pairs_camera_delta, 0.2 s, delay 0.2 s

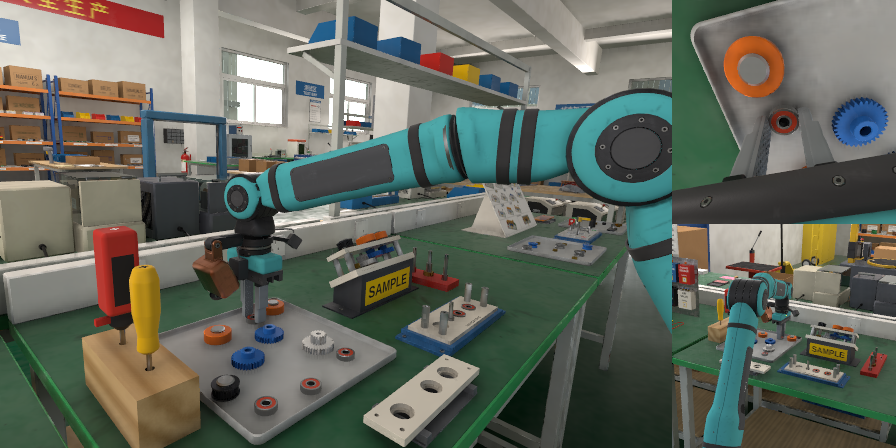R -157 169 766, -4 98 19, 74 15 -65, 29. Camera 340, 4 -98 -19

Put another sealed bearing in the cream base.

position x=+9 y=-41 z=-9 grip=-28
